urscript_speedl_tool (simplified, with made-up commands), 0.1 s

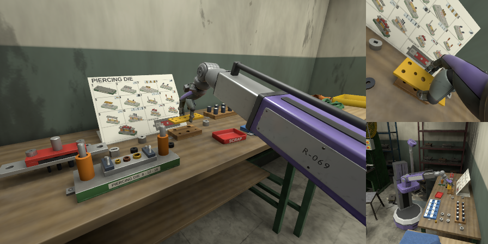R 14 229 732, -2 100 2, -55 -3 83, 51, tips 15 14 123, 23 80 123, 6 81 123, -8 29 64, -17 31 56. Base. Camera 323, 0 33 95, 100 0 0

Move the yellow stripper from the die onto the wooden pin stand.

speedl(in_tool([-0.018, 0.002, 0.080, 0.00, 0.00, 0.00]), a=5)
rq_move(156)
set_thumb([0.000, 0.000, 0.000])
set_index([0.000, 0.000, 0.000])
set_middle([0.000, 0.000, 0.000])
set_ring([0.000, 0.000, 0.000])
set_little([0.000, 0.000, 0.000])
set_base([0.000, 0.000, 0.00])
